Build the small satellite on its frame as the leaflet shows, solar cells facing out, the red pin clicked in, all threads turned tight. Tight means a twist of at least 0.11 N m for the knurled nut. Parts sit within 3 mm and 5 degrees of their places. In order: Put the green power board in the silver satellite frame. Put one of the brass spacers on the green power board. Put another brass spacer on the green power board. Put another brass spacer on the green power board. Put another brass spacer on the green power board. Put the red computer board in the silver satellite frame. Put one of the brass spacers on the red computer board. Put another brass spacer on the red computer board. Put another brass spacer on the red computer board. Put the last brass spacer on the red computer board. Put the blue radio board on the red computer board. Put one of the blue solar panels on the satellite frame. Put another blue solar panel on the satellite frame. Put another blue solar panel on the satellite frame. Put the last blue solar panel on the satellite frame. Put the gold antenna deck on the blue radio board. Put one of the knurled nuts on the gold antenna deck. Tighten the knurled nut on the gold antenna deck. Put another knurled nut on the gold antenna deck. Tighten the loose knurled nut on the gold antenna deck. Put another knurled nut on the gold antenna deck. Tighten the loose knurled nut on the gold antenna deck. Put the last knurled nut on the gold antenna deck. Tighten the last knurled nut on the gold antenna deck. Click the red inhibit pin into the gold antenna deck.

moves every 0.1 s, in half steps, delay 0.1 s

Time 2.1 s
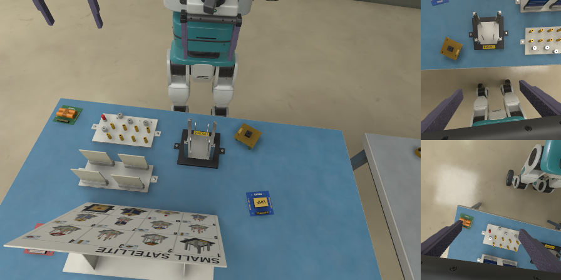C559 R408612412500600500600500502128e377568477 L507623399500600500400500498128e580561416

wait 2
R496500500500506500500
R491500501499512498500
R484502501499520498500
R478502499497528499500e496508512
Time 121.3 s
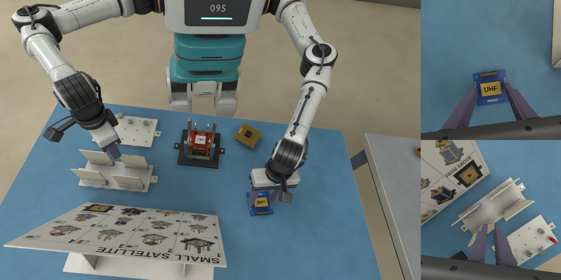C559 R440660330500600500435500576016e395601390 L557689303501599484400500491062e585608382

L500508500
L500504500
hold
hold
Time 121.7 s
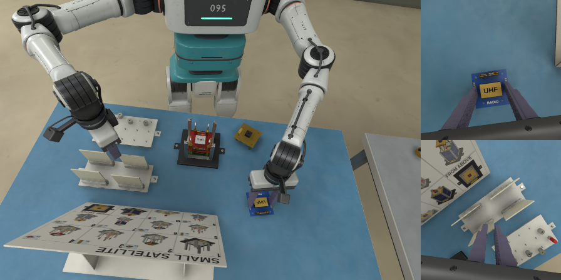C559 R440660330500600500435500576016e395601390 L557691303501599483400500491062e584608382

L500500500500500500460
L500500500500500500460
L500500500500500500460
hold
L500500500500500500460
L500500500500500500490
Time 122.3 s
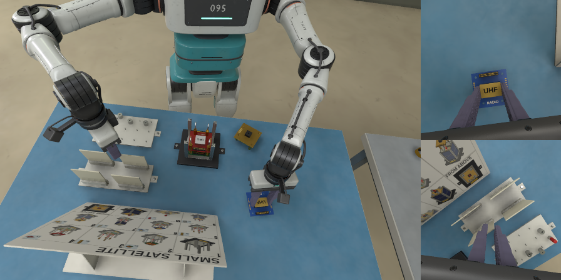C559 R440660330500600500435500576016e395601390 L557691303501599483400500491045e584608382

L500500500500500500490
L500500500500500500490
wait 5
L500484500e499482498
L498464504e506468498
L490438511500502500500e520458502
L480422520500504500500
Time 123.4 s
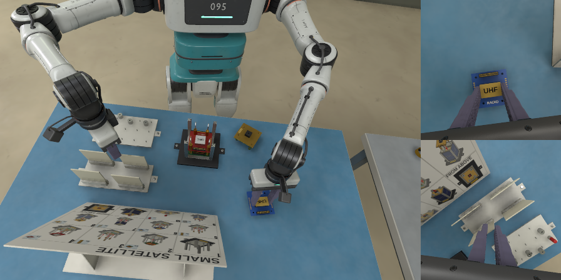C559 R440660330500600500435500576016e395600390 L556686303501599483400500491045e586603382

L467416530500504500500
L458422543502504499500
L449432551502504499500
L443440555501506502500
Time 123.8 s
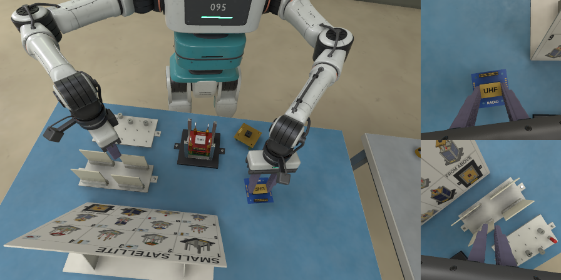C559 R440660330500600500435500576016e395600390 L548668311501598483400500494045e591592383

L439448560501506502500e503456508
L435454562503504501500
L432462564502504499500
L431468567500506500500
